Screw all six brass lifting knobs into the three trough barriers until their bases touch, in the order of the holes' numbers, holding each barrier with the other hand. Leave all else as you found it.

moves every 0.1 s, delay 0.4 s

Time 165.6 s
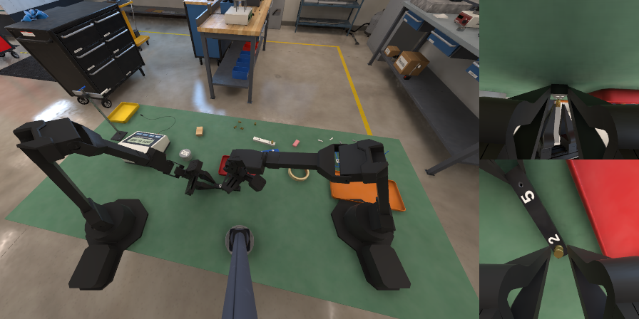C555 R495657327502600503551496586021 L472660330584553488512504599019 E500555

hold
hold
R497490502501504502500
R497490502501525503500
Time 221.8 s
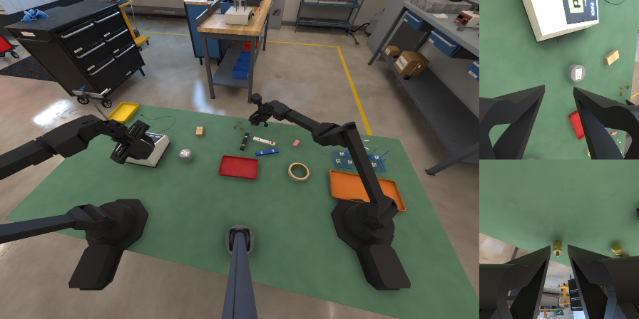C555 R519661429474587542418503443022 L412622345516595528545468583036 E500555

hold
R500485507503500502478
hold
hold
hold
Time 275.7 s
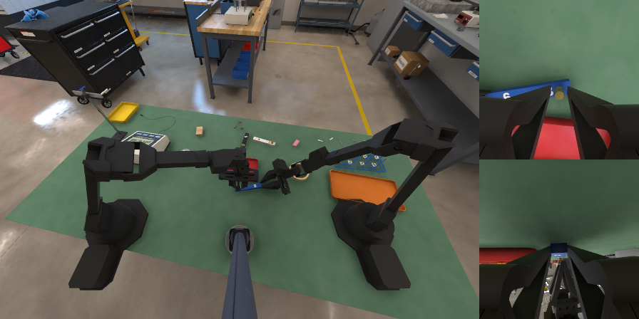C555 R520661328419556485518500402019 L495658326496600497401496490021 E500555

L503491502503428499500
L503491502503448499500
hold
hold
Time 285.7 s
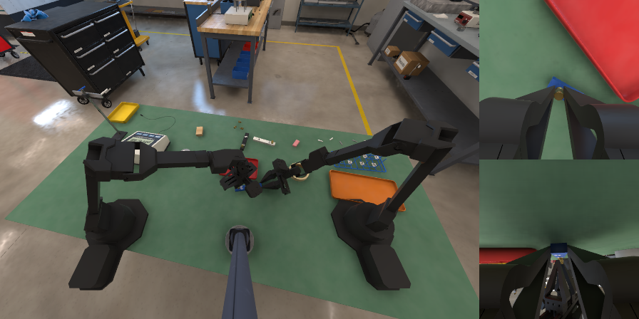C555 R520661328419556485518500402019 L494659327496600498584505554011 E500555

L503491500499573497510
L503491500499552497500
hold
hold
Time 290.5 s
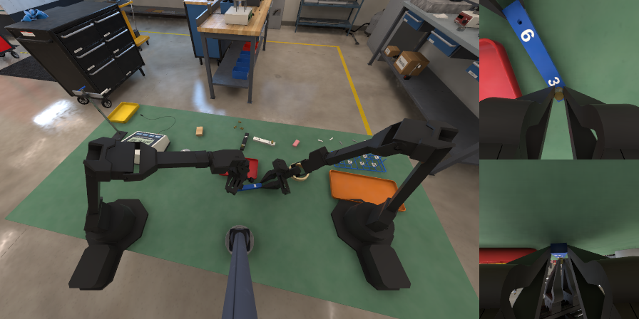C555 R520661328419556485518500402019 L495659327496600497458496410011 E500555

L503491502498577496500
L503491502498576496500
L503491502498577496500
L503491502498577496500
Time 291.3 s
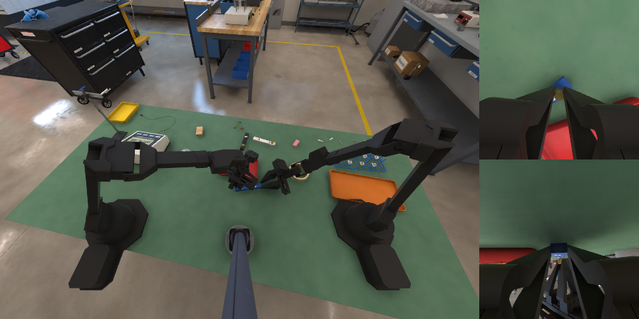C555 R520661328419556485518500402019 L494659326496600497421498562011 E500555

L504491501498577496500
L504491501498577496500
L504491501498577496500
L504491501498577496500
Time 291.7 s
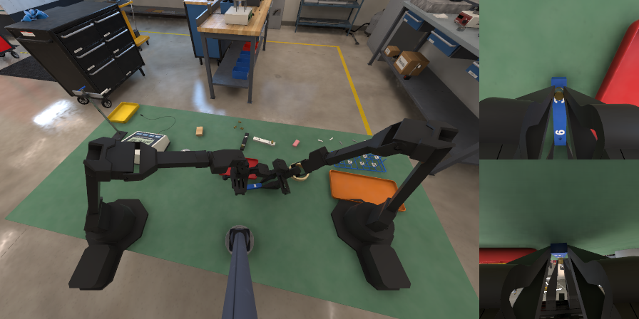C555 R520661328419556485518500402019 L494659327496600497498503600011 E500555

L504490501499577496500
L503490501499577496500
L503490501499577496500
L503490501498577496500
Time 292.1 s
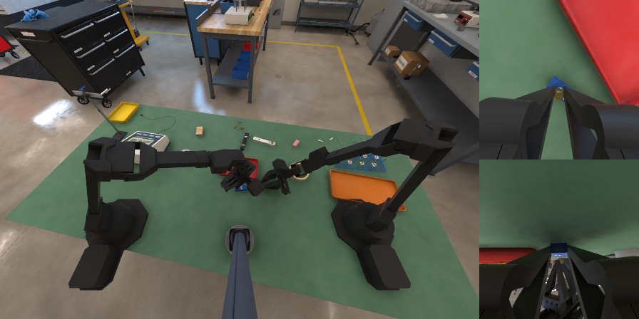C555 R520661328419556485519500402019 L494659327496600497577505564011 E500555

L503491501498577496500
L503491501499573496500
L503491501499552497500
L502491501500528497500
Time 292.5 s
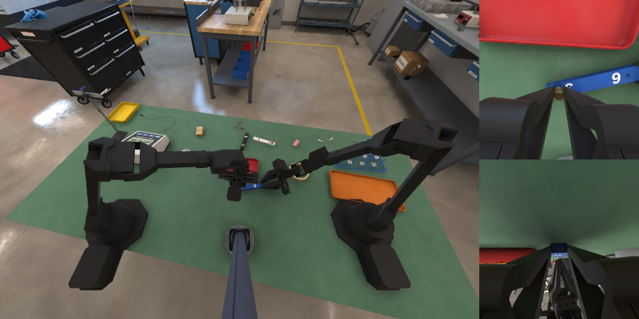C555 R520661328419556485519500402019 L495659327496600498598503480011 E500555

hold
hold
L502490501501501498510
hold
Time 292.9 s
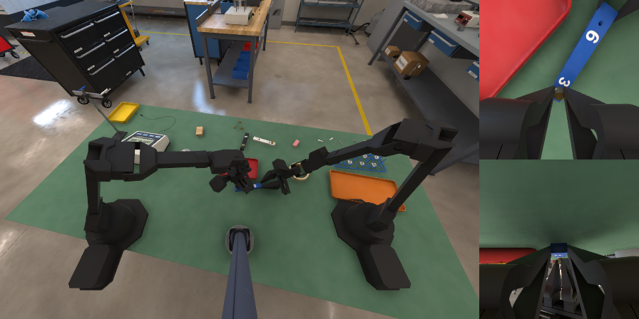C555 R520661328419556485518500402019 L495659327496600498558500419011 E500555

hold
hold
hold
hold
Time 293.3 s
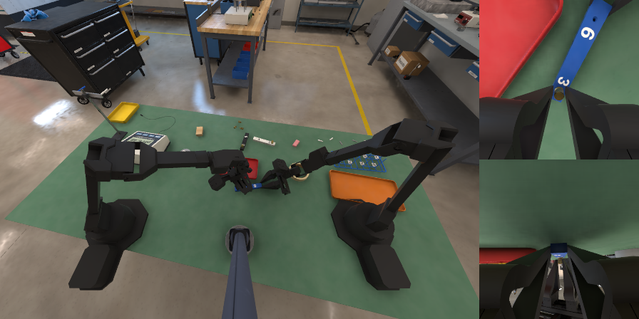C555 R520661328419556485518500402019 L495659327496600498554500416019 E500555

R501501501501500499519
hold
hold
hold
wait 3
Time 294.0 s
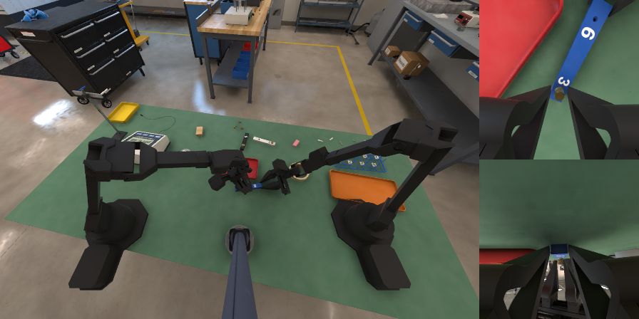C555 R520662328419556485518500402028 L495659327496600498554500416021 E500555

hold
L504482502501499497504
R500499496 L504475503502495496509
R499495498501499501500 L501470503502485496500
R498489499 L496464504503473495500
R496482500502499500500 L488458505503460493500
R493476501503499498500 L478454506503452491500
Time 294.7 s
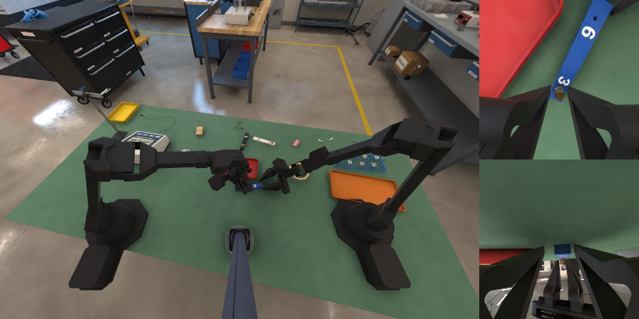C555 R520662329419556486517500401038 L494659327496600497554500416026 E500555

R491475500504498492500 L468449509503449487500
R489477500506498486500 L460445510503449484500
R489480501507498481500 L452445509503450481500
R489483503509497479503 L446449507502450480500
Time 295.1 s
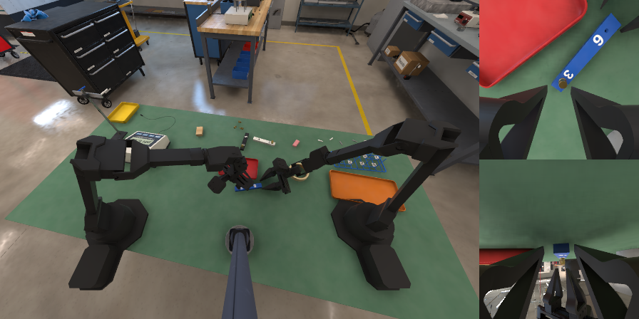C555 R521661329420558486517499401038 L492653326498600498578501437030 E500555

R490488503510496478500 L443457504501452479500
R492492503510496477500 L444466501500455480500
R492493503510496475500 L453475499500464482500
R492492504510496474500 L465482498500473486500
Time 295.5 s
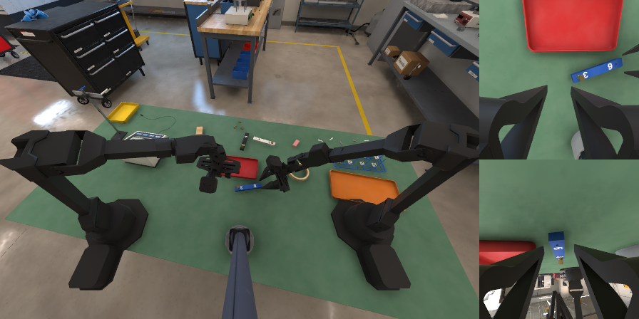C555 R519658328432572486516495401038 L479640329511599504599489490030 E500555

R493493506510496477500 L479488499500484491500
R495492508510497482500 L490491500
R495492508508498489500
hold
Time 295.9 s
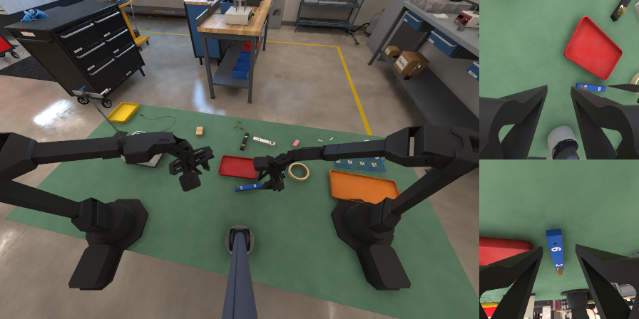C555 R518658327455589489515496401041 L462631329526596512589471536030 E500555

hold
hold
R496498502501500502500
R499502502500501502495
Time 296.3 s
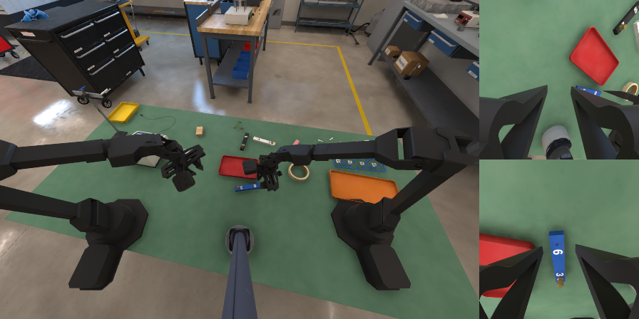C555 R518657329475597496517500402041 L458630328529595514584468545030 E500555

R500507502
R502511503500501501493
R502511504
R501508504
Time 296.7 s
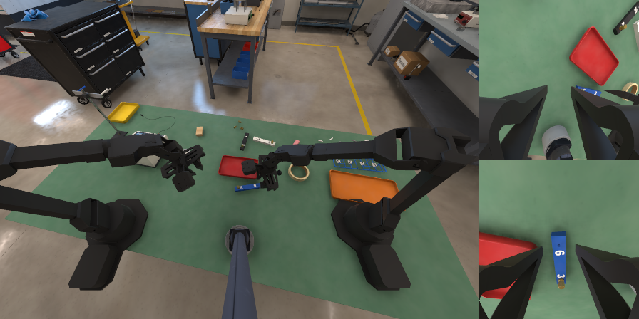C555 R518658329476597497518501402041 L458630328529595514584468545030 E500555

hold
hold
hold
hold
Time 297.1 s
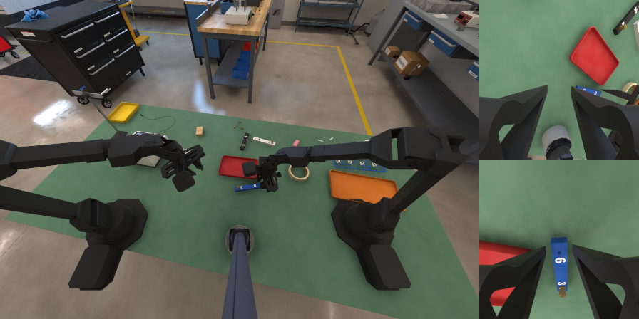C555 R519661329476597497517501402034 L458630328529595514584468545030 E500555

R499498503500500501466
hold
hold
hold
hold
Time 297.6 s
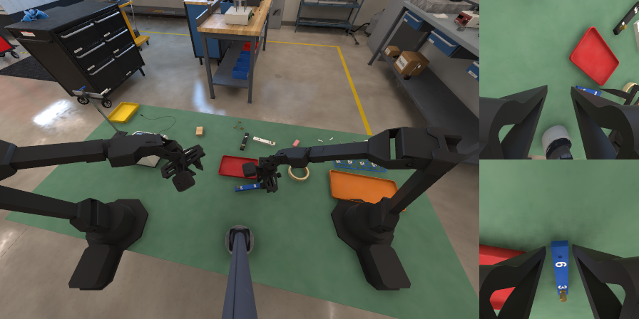C555 R519662329476597497517501401033 L458630328529595514584468545030 E500555

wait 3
R497485505502501502500 L501492501499493496500
R495473506502501504500 L501492501497484495500
R496460508 L502492500492471493500
R496448512503501505500 L502493499488459491500
R499443521 L503493498485449490500
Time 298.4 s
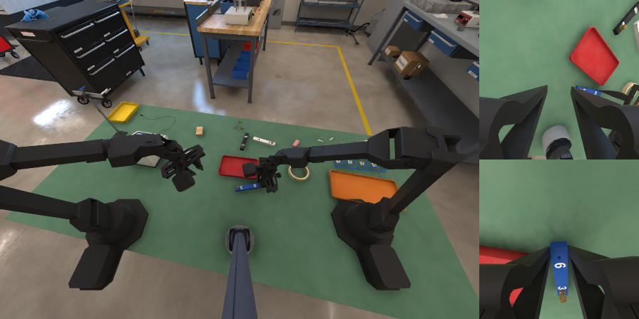C555 R519663329476597496517501402019 L458630328529595514584468545030 E500555

R502444532 L503493497483443489500
R507452545502500504500 L503493497482440488500
R512460556501500503500 L503493497481439488500
R517467563 L502493498481439488500
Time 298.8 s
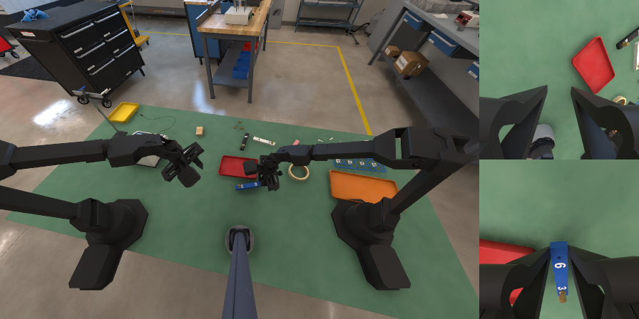C555 R520657330476597496518501402019 L458630328529595514566470568030 E500555

R521475566 L502492498481439488500
R526486565501500502500 L502492499481439488500
R530494564 L501492499481439489500
R533502562 L501493499482441489500
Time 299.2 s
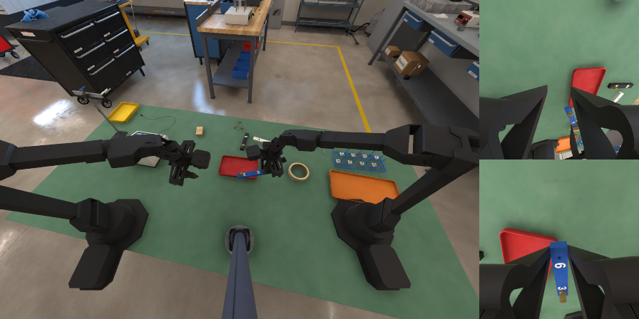C555 R523646340476597496518501402019 L459630328529595514504484599030 E500555

R534510559501500503500 L501493499484445490500
R532518553 L501492499487456491500
R527524545 L501492499491469493500
R518529531501501502500 L501492499495482495500
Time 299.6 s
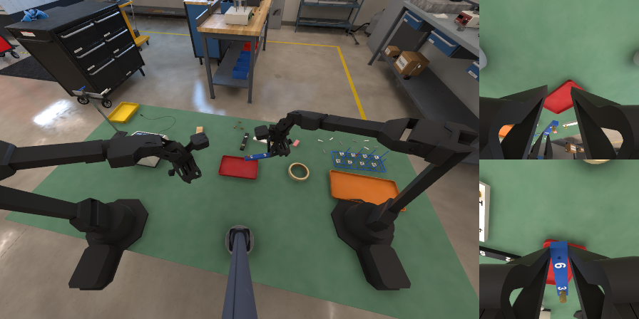C555 R531643359476597496519501402019 L459630327529595514437508578030 E500555

R509532517501500502500
R500528507501499501500
R496523500
R495515499500499501500
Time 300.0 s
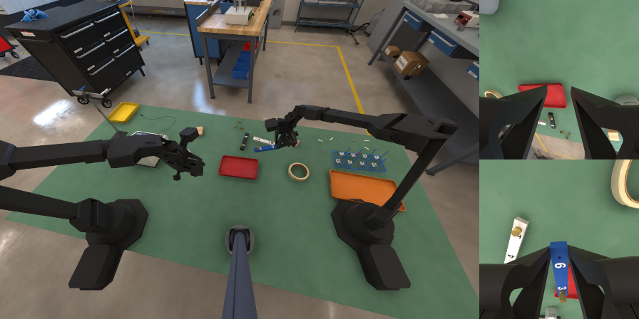C555 R542650375475597495520500402019 L458630327529595514408524531030 E500555

R495508499
R495502499
hold
R497499499501499501500
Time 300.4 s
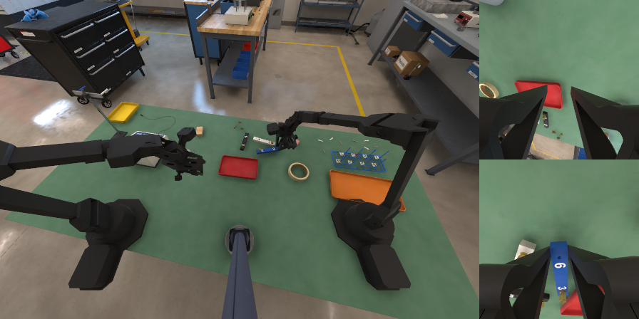C555 R545660379475597495520499402019 L458630327529595514406525524030 E500555

hold
hold
R497499499501499500523
hold
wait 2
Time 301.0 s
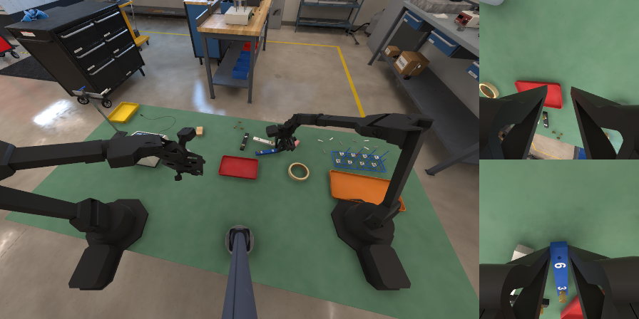C555 R544663379474596494520500402019 L458630327529595514406525524030 E500555

hold
hold
hold
hold
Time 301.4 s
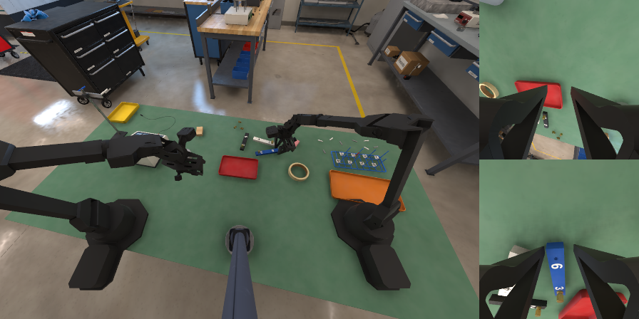C555 R552661376475597493521498402040 L466628325529595514406525523030 E500555

R498484508504501502500
R500470513505502503500
R499457516506503504500
R494446520506504505500
R482449526505507506500
R468456532504509508496
R456462540504512510500
R447470546504513512495
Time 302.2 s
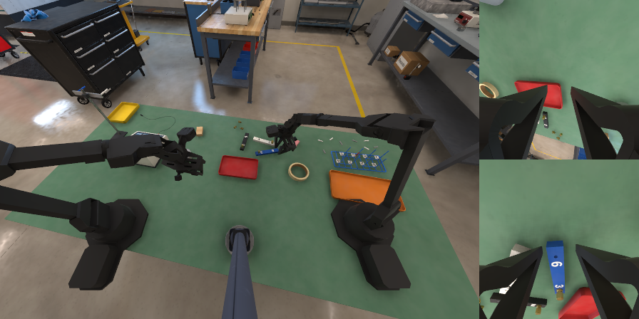C555 R545661378475597493520498402042 L458630327529595514406525524030 E500555

R442473549505515514500
R440476552506516516500
R440482552505517518500
R441490551504517519500
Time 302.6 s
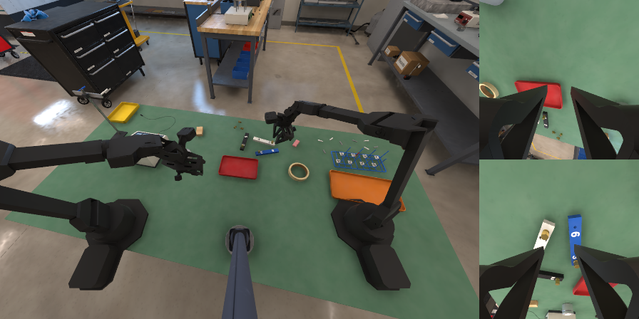C555 R539649387469595499510502401038 L458630327529595514406525524030 E500555

R443497547503517519500
R446502542503516519500
R454502533503513517500
R464499524503509514500
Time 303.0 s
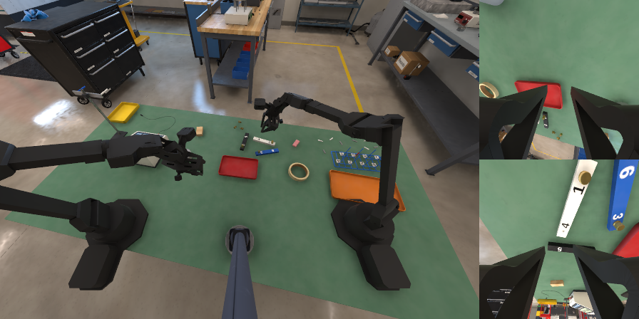C555 R522645402457590508492505400036 L458630327529595514406525524030 E500555

R476493515
R485488509
hold
hold
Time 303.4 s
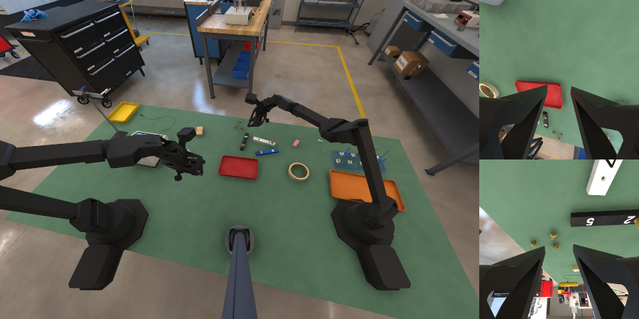C555 R507650415444581518473503404036 L458630327529595514406525524030 E500555

R495492501502500502500
R496500500501500502500
R495509499
R494514499501500501497
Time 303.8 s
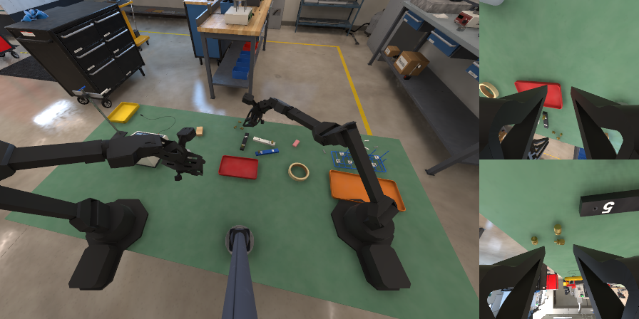C555 R502652418441578520469501405036 L458630327529595514406525524030 E500555

R490511502502500501497
R487504504503500502500
R486497504
R487490504
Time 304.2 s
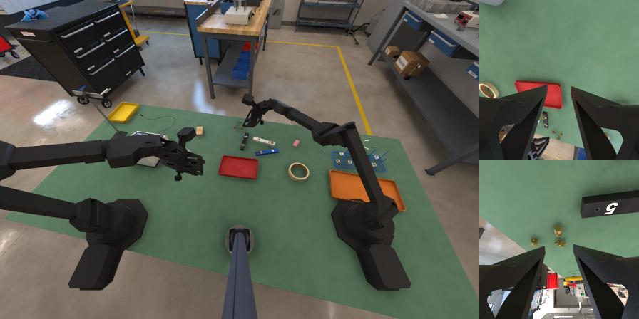C555 R502654419440578521469501405036 L458630327529595514406525524030 E500555

R490488504
hold
hold
hold
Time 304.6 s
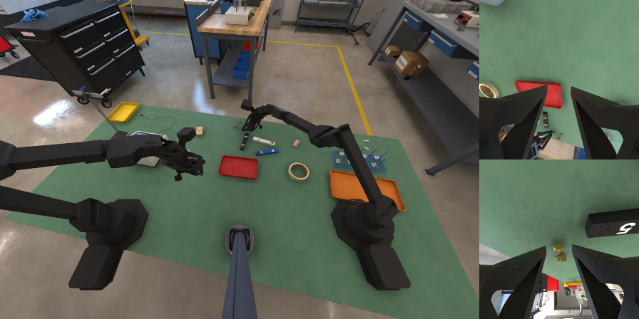C555 R501661419441578520468501405033 L458630327529595514406525524030 E500555

R493485503502500502500
hold
R493486503
R493486503
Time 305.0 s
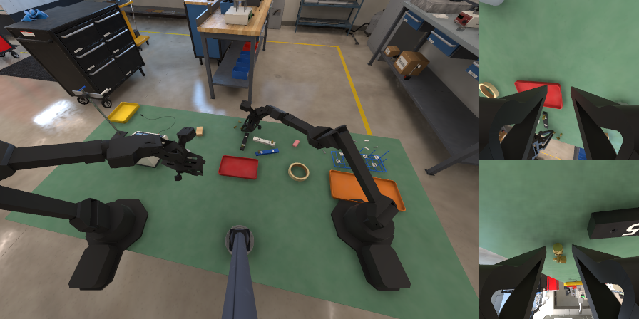C555 R500662419441578521468501405033 L458630327529595514406525524030 E500555

R493486503
hold
hold
R494486502502500502467
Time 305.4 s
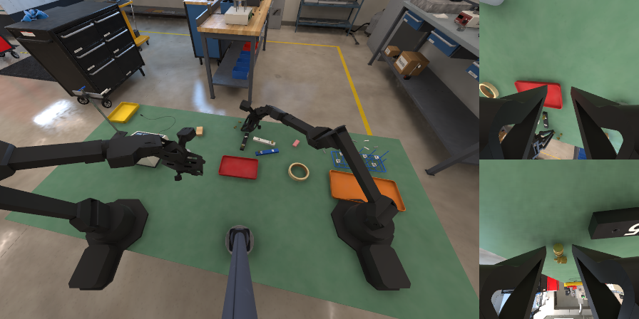C555 R499663419441578521468501405033 L458630327529595514406525524030 E500555

hold
hold
hold
hold
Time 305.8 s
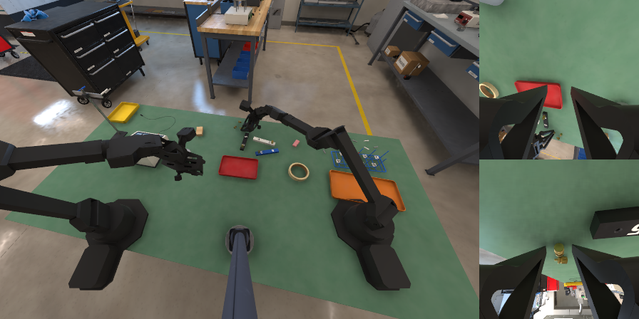C555 R499663420441578521468501405032 L458630327529595514406525524030 E500555

hold
hold
hold
R499471503503501503500
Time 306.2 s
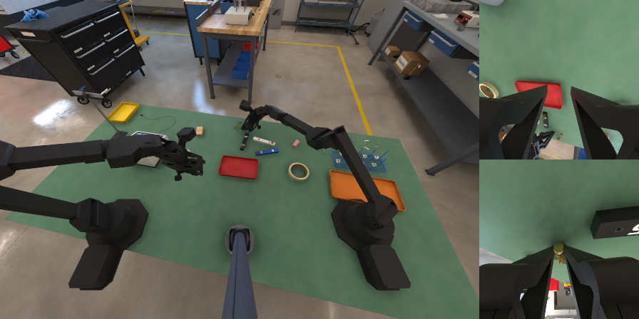C555 R499663420441578521468501405011 L458630327529595514406525524030 E500555

R505457505504501503500
R513443504
R522430505504502504500
R536427506505504505500
R549435505505505505500
R560451500505507504500
R566468495504509503500
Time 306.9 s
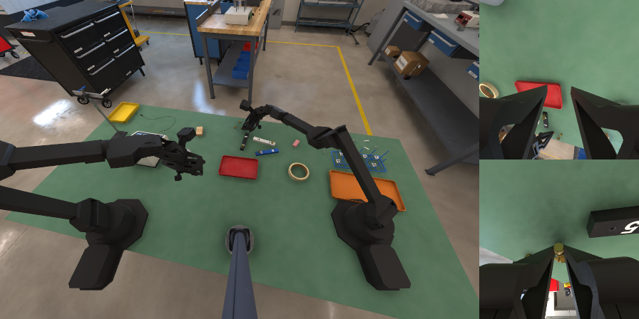C555 R500661419441578520468500405011 L458630327529595514406525524030 E500555

R564486490503509503500
R556501488503508502500
R539518490502507501500
R521528493501505500500
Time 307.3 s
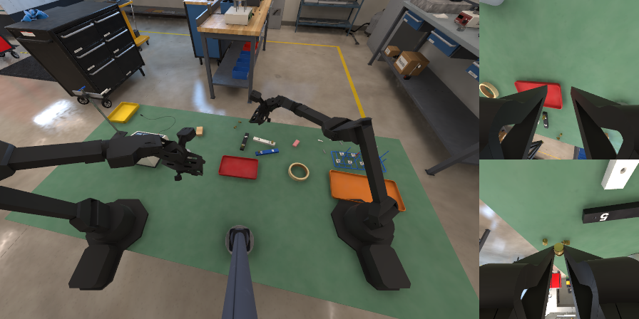C555 R513648419441577523465501406011 L458630327529595514406525524030 E500555

R502522498
R490513502502500502500
R488509503502499502500
R488502503
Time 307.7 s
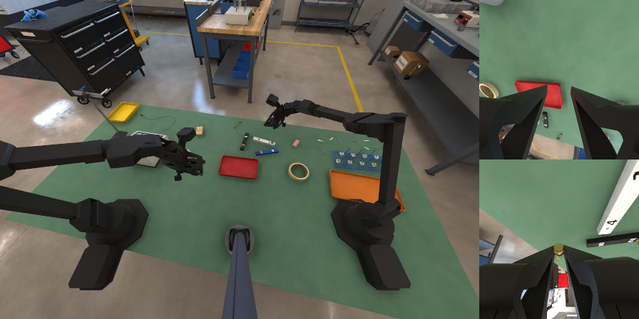C555 R532653415443578528457501409011 L458630327529595514406525524030 E500555

hold
hold
hold
hold
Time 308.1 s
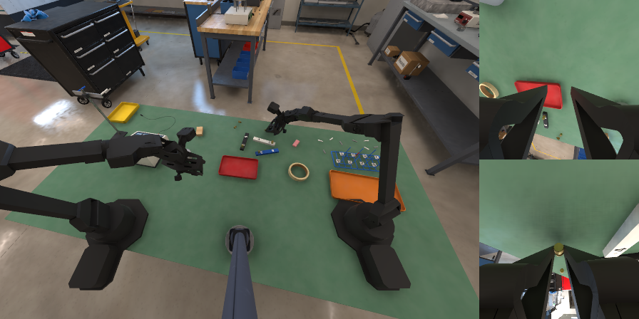C555 R533662414444578528456501410011 L458630327529595514406525524030 E500555

R493492503503499501510
R493492503503499501505
hold
hold
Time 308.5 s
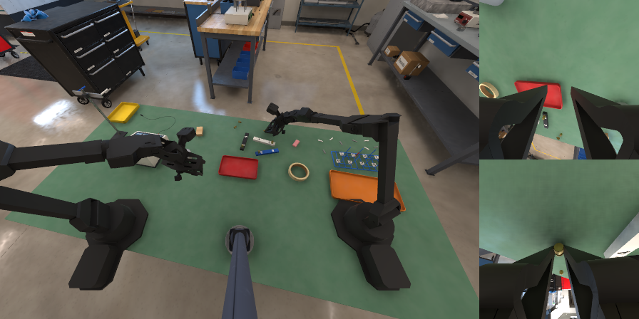C555 R532663414443577528456500410011 L458630327529595514406525524030 E500555

hold
hold
R494492503502499501504
hold
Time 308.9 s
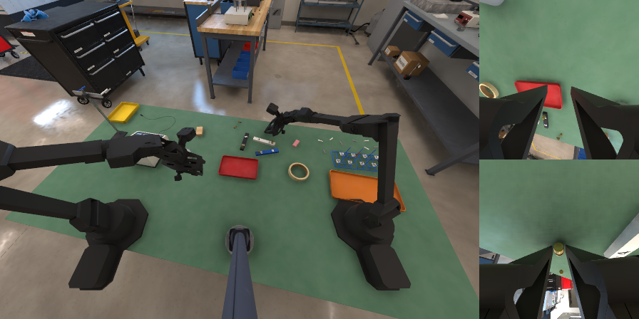C555 R532663414443577529456501410016 L458630327529595514406525524030 E500555

R494492503502499501511
hold
R496492505503500501500
hold
R499486504503501501508
R504476503
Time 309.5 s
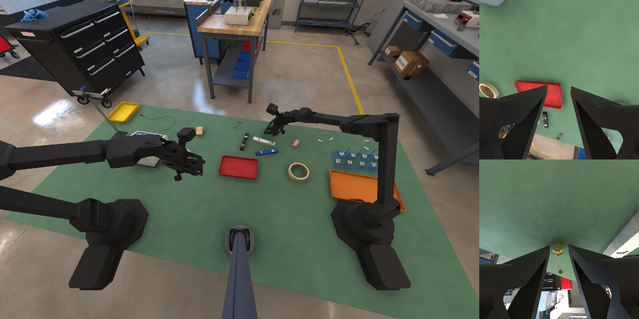C555 R532663414443577528456500410028 L458630327529595514406525524030 E500555

R505462502
R501446499502498500500
R495443497499495494500
R492456495494493485500
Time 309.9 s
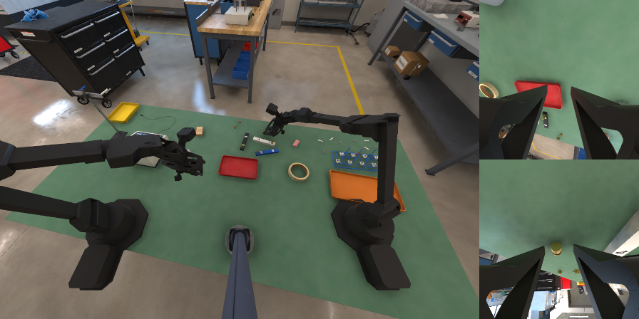C555 R531663414443577528456501410036 L458630327529595514406525524030 E500555

R493470496492495475497
R500481498493499467500
R508490502496504466500
R512489507500506472500
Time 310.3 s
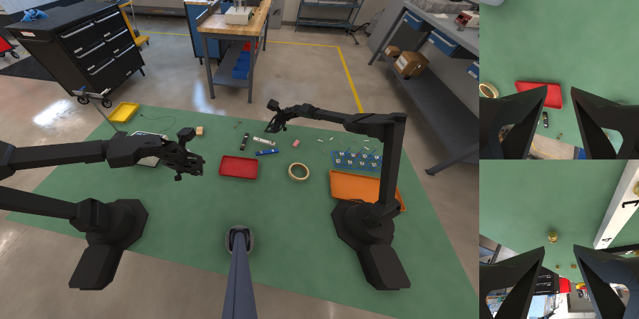C555 R533656412446581523458498409037 L458630327529595514406525524030 E500555

R511486509503506481500
R506487508503504490500
R501487506
hold
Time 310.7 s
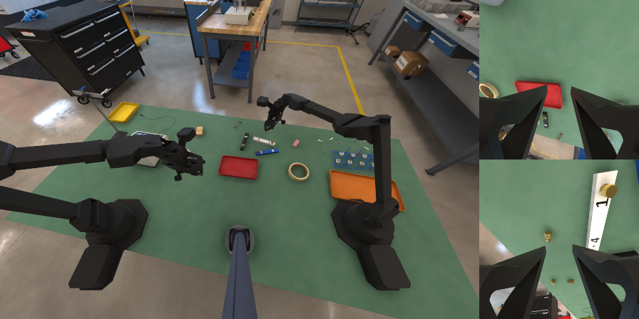C555 R533652410476596513458502409034 L458630327529595514406525524030 E500555

hold
R494488503502507502500
R494488503501515504500
R493487503500529505500
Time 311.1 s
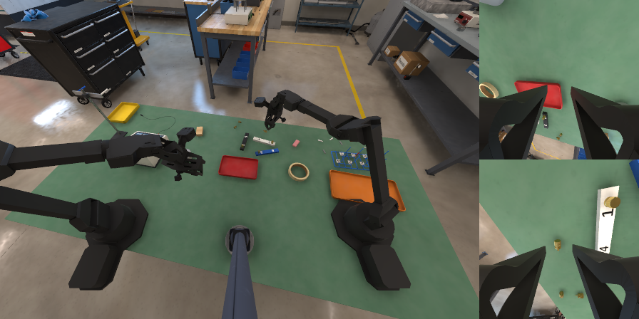C555 R537652411490598514455508411034 L458630327529595514406525524030 E500555

R493487504499542507500
R492486504498553508500
R492486505497559509500
R492486505497561510500
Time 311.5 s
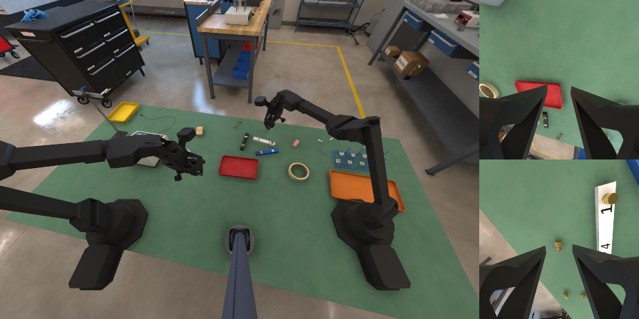C555 R537652411491599514445507416034 L458630327529595514406525524030 E500555

R493487505497563510500
R493487505498563510500
R492487504498563509500
R491488504499563509500
